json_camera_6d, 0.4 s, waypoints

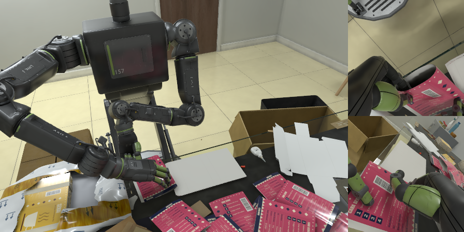R -76 216 804, 23 73 64, 93 -36 7, 7, tips 62 78 83, 20 101 126, 4 101 125, -13 96 122, -28 90 108. L -112 185 863, 38 77 -51, 9 -58 -81, 0, tips 11 -40 125, 19 -48 125, 6 -45 62, -10 -43 56, -22 -42 51. Camera 660, -5 -81 -58
{"right": {"position": [-0.076, 0.216, 0.804], "rotation": [-0.283, -0.582, 0.762, 0.931, -0.356, 0.074], "gripper": 0.007, "thumb": [0.062, 0.078, 0.083], "index": [0.020, 0.101, 0.126], "middle": [0.004, 0.101, 0.125], "ring": [-0.013, 0.096, 0.122], "little": [-0.028, 0.090, 0.108]}, "left": {"position": [-0.112, 0.185, 0.863], "rotation": [0.920, -0.267, 0.287, 0.086, -0.577, -0.812], "gripper": 0.000, "thumb": [0.011, -0.040, 0.125], "index": [0.019, -0.048, 0.125], "middle": [0.006, -0.045, 0.062], "ring": [-0.010, -0.043, 0.056], "little": [-0.022, -0.042, 0.051]}}

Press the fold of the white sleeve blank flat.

{"right": {"position": [-0.076, 0.217, 0.803], "rotation": [-0.285, -0.579, 0.764, 0.931, -0.357, 0.077], "gripper": 0.008, "thumb": [0.062, 0.079, 0.083], "index": [0.021, 0.103, 0.125], "middle": [0.004, 0.100, 0.125], "ring": [-0.013, 0.097, 0.122], "little": [-0.025, 0.090, 0.108]}, "left": {"position": [-0.113, 0.184, 0.862], "rotation": [0.920, -0.263, 0.290, 0.090, -0.580, -0.810], "gripper": 0.000, "thumb": [0.016, -0.048, 0.122], "index": [0.019, -0.045, 0.123], "middle": [0.006, -0.044, 0.065], "ring": [-0.010, -0.042, 0.058], "little": [-0.021, -0.042, 0.051]}}
